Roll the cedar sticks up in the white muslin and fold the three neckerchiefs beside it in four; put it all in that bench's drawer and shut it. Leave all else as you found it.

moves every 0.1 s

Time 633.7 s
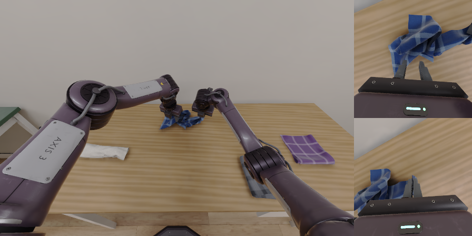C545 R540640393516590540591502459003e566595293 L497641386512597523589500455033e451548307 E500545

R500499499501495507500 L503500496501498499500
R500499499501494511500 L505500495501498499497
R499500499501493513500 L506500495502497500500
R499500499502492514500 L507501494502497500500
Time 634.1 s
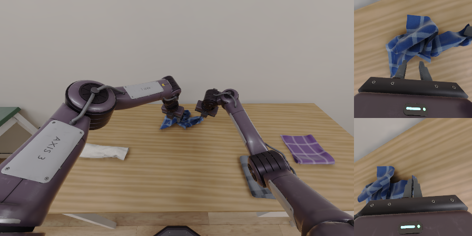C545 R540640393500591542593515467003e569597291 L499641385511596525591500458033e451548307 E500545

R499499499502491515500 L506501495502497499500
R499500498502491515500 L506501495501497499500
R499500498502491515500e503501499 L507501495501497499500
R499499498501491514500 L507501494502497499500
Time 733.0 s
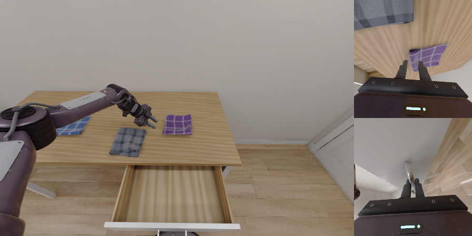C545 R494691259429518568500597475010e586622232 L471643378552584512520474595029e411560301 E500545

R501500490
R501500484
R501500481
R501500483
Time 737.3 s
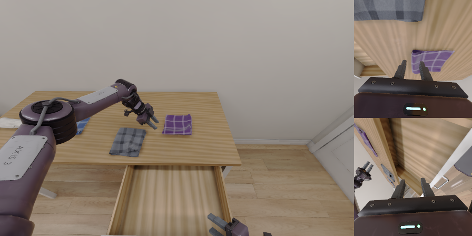C545 R530651270443562554511571430042e630565233 L472645378548588500512493599035e423559306 E500545

R502491549494507498500 L502502498492496503504
R502491549494507498500 L502501498491496502500
R501491548494507498500 L502501498491496502500
R500492548494507498500 L502502498493496503500
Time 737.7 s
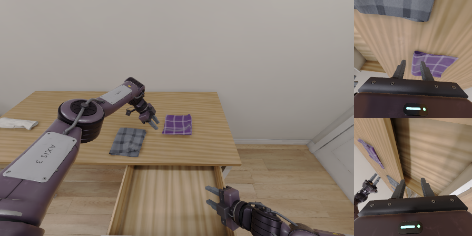C545 R531648292451569554505563423042e630563236 L473646378544589491506507600039e439561308 E500545

R500493548493507497500 L503501497494497503500
R498495548492506497500 L504501497495497503500
R497498548492505497500e489517538 L504501497497498503503
R495500548491504497500 L504503497500499503500
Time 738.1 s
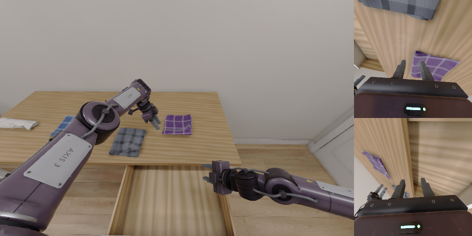C545 R530646314459577549500554416042e627569248 L475647378540591487502513599039e447563308 E500545

R493502548490503496500 L505504498502499503500
R492504546489502496500 L506504498503499503500e499498500
R491504545489501496500 L507503498504500503500e495495501
R490504544489501496500 L507503498505500503500e495497500
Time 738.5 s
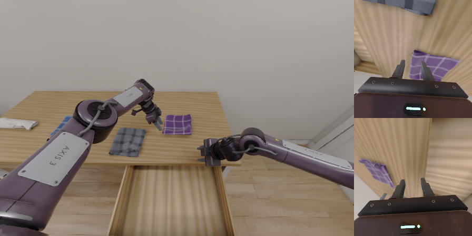C545 R527648336464586537500540408042e617576268 L478649378536593492500508600042e446562308 E500545

R490505545489501496500 L507503498505500503500e498500500
R491505546489501496500 L506504498505500503500e498502500
R491504546490501497500 L507504497505501503500
R491504546490501497500 L506503497505501504500
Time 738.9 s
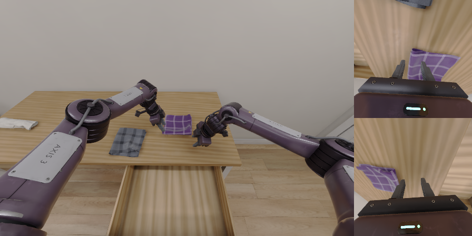C545 R523651357468592522500524403042e600578287 L482651379531595499501501600042e443561307 E500545

R491505544490502496500e444488539 L506503498505500504500
R492503537491502496500e444482534 L506502497504500503500
R494502532493501497500e445480526 L504502497503500502500
R496502527495501498500e444481521 L504501498503500502500
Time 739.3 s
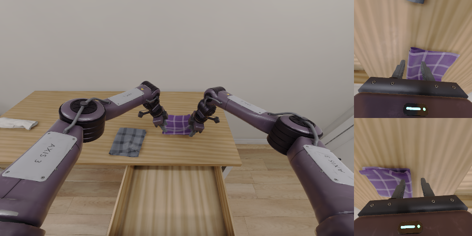C545 R520652371472596511500511401042e577571302 L484652379527596504501495600042e441560307 E500545

R498500520496501498500 L504501497502500501500
R500499513 L502500497
R500499505 L500499497501500500500
hold
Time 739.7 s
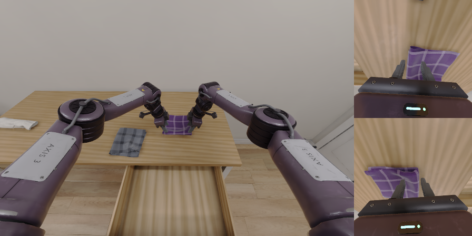C545 R519653379474596507499507400042e562567305 L486653379526596507501493600042e440561307 E500545

L500499497
hold
hold
hold
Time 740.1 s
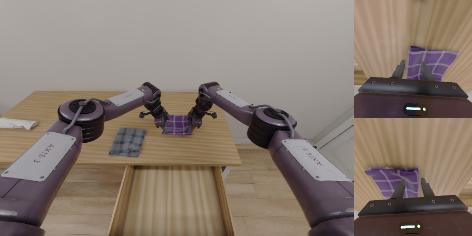C545 R519653379474596507499507400042e562567305 L486653379526596507501493600042e440561307 E500545

R500499495
R500499494 L498499496
hold
hold
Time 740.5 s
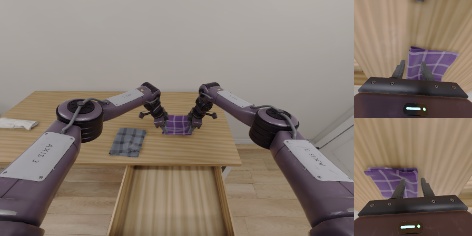C545 R519653378474596507499507400042e564567305 L485653379526596507501493600042e439561307 E500545

R500499497 L500500498
R501502497 L499503498
R501507498 L498507498
R500512498 L497512499
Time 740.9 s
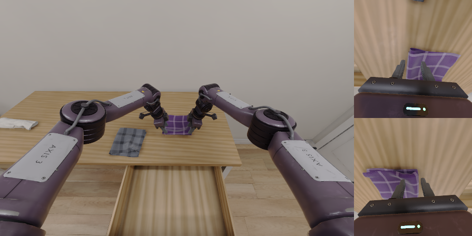C545 R519655378474596507499507400042e562568305 L485656379526596507501493600042e440562307 E500545

R500515498 L498516499
R501515498 L499515499
R501512497 L499513498
R501508497 L499509498
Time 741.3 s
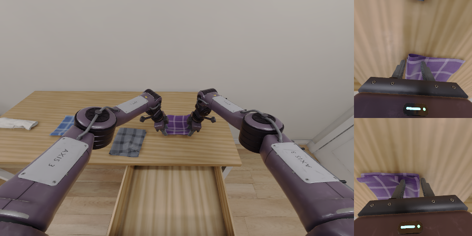C545 R520662379474596507499507400042e557571305 L485663380526596506501493600042e446567306 E500545

R501506496 L499506496
R500503496 L499502496
L499500496
hold
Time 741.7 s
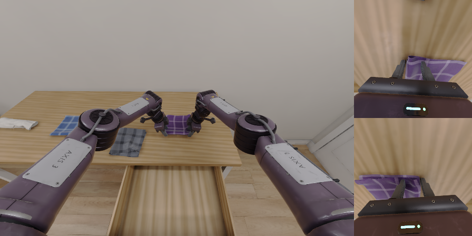C545 R520664379474596507499507400042e553572305 L485664381526596507501493600042e448568306 E500545

hold
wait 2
R501498494 L499499495
R501498493
hold
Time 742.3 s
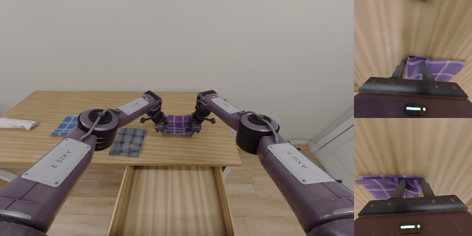C545 R520664379474596507499507400042e555572305 L485664380526596507501493600042e447568306 E500545

hold
hold
R500498496500500500495 L499499497500500500495
R500498498e483499500 L500499498
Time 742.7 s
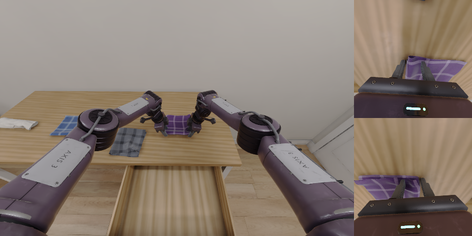C545 R520664379474596507499507400042e555572305 L484664381526596507501493600042e447568306 E500545

R500498499e480500499 L500499498
R500498499e482500499 L499499498
R501498497e486501500 L499499499500500500495
R501497498500500500495e487501499 L499499499
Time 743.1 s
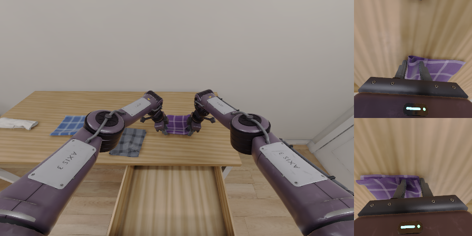C545 R520663380474596507499507400037e549572304 L485664382526596507501493600032e451569306 E500545

R501498498 L500499498500500500495
R500498498500500500495 L499499499
R500498498 L499499499500499500495
R501498498501500500495 L500498499
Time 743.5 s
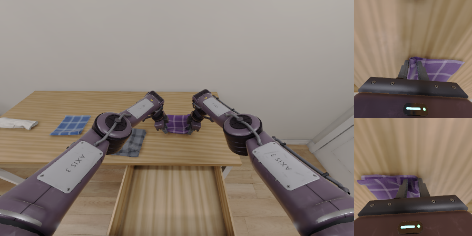C545 R520663382474596507499507400027e545572304 L485663383526596507501493600023e455571305 E500545

R501498498 L500499497500500501495
R501499497500500500495e501499500 L499498497e500500500
Re502499501 L499498496500500500495
R501498496500500500495
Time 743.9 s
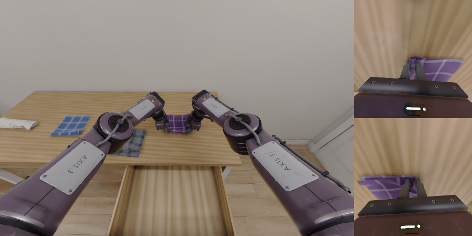C545 R520663382474596507499507400018e546571304 L485663384526596506501493600015e455570305 E500545

L499499496501500500495
R501498496500500500496
L499498496
hold
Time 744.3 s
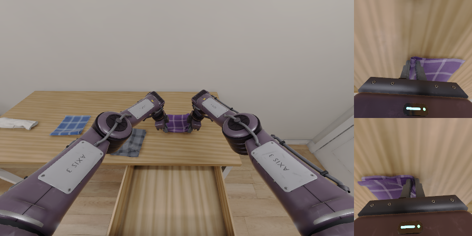C545 R520663383474596506499506400011e546571304 L485663384526596507501493600015e455570305 E500545

hold
R500494495501501499497e505496502 L499494496
R500488495e511491504 L499488496
R501483496500500500497e513487504 L499484496
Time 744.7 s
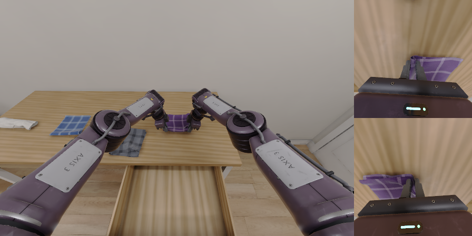C545 R519662383475596507499507400011e549569305 L485662384526596507501492600015e454568305 E500545

R501482496e509488502 L499483496500500500505
R501484495e504492502 L499483496
R500487495 L499486495
R501492496 L499492495
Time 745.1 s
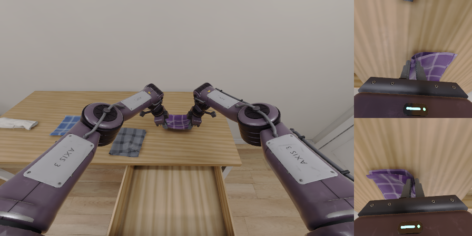C545 R520654383474596507499507400010e554564306 L485655384526596507501492600014e450563307 E500545

L499497496
hold
hold
hold
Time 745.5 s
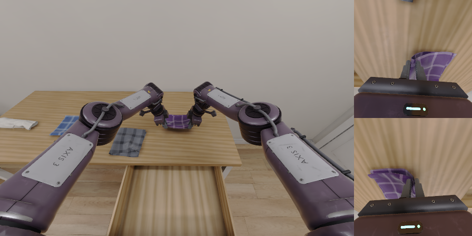C545 R520654383474596507499507400010e554563306 L485654384526596507501493600014e450563307 E500545

R501499495500500500495 L500498495500500499490
hold
L499499496500500500500
hold
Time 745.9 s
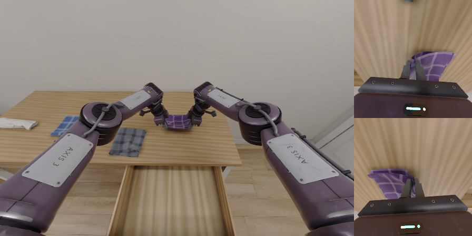C545 R520654383474596507499507400010e554563306 L485654384526596507501493600012e450563307 E500545

hold
L499498496500500500494
L499498496500500500494
L499499495500500500494
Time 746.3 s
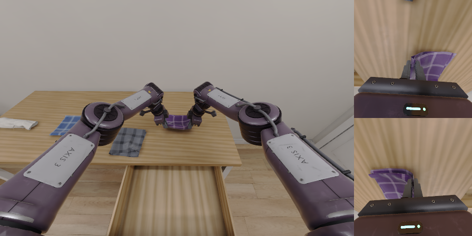C545 R520654383474596507499507400004e554563306 L485654384526596506501493600012e451563307 E500545

R500498496500500500490
hold
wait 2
L499498496
hold
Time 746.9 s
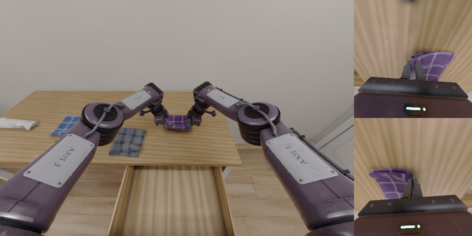C545 R519654383474596507499507400004e553563306 L485654384526596506501493600012e451563307 E500545

hold
hold
R501494494 L499494494
R502488492 L499488492
R502480490 L499480490
